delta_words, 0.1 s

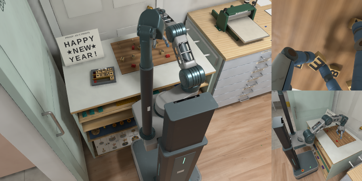R 88 1129 1324, 0 100 1, 15 -1 99, 18, tips 0 -18 157, 100 0 155, 0 19 157, -99 0 155. Base. Camera 1206, -4 78 62, 100 5 0

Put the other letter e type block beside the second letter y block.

R left 54 up 2 near 42 cw 11 close 15t500514493i497500501m500477487r502500501 B500500500
